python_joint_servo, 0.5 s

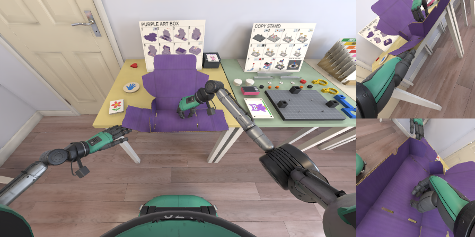R joints 44 17 -36 79 61 -77 -61, 534 -42 779, 11 -2 -99, 3 100 -1, 14, tips 15 32 124, 21 61 125, 4 61 126, -12 62 122, -27 64 110. L joints -30 51 10 117 76 -33 -38, 378 290 739, 18 -14 -97, -79 57 -23, 29, tips 55 -104 75, 27 -143 97, 5 -153 102, -18 -145 98, -40 -123 85. Torso joints 236. Base. Head 0 45. Camera 134 -1 1280, 61 0 -79, 0 -100 0
right.servo_j([0.768, 0.302, -0.627, 1.372, 1.073, -1.340, -1.066])
right.gripper.move(0.014)
right.move_thumb(0.015, 0.032, 0.124)
right.move_index(0.021, 0.061, 0.125)
right.move_middle(0.004, 0.061, 0.126)
right.move_ring(-0.012, 0.062, 0.122)
right.move_little(-0.027, 0.064, 0.110)
left.servo_j([-0.530, 0.886, 0.181, 2.050, 1.330, -0.583, -0.671])
left.gripper.move(0.029)
left.move_thumb(0.055, -0.104, 0.075)
left.move_index(0.027, -0.143, 0.097)
left.move_middle(0.005, -0.153, 0.102)
left.move_ring(-0.018, -0.145, 0.098)
left.move_little(-0.040, -0.123, 0.085)
torso.move(0.236)
base.move(0.000, 0.000, 0.000)
head.move(0.001, 0.785)

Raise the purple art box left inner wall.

right.servo_j([0.765, 0.294, -0.639, 1.345, 1.059, -1.324, -1.075])
right.gripper.move(0.025)
right.move_index(0.022, 0.082, 0.128)
right.move_middle(0.004, 0.062, 0.125)
left.servo_j([-0.130, 1.055, 0.001, 1.949, 1.669, -0.873, -0.917])
left.move_thumb(0.055, -0.104, 0.074)
left.move_index(0.027, -0.144, 0.096)
left.move_middle(0.004, -0.152, 0.103)
left.move_ring(-0.018, -0.145, 0.097)
